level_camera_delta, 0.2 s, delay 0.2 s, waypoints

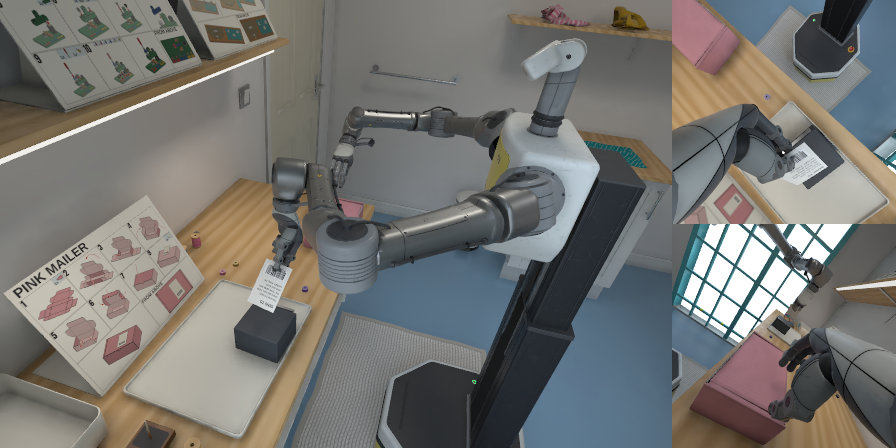R 70 704 1356, -10 94 -33, -28 -34 -90, 55, tips 13 15 134, 25 87 135, 7 87 135, -11 87 131. L -97 650 780, -32 69 -64, -31 -72 -62, 0, tips 17 -42 133, 25 -54 135, 7 -54 134, -11 -47 60. Base. Camera 851, 4 55 83, 100 -7 0

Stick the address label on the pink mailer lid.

R500501501500501500501t500500500i500500500m500500500r500500500 L534498599500533499501t499488496i498504498m499505498r499501500 B500501500
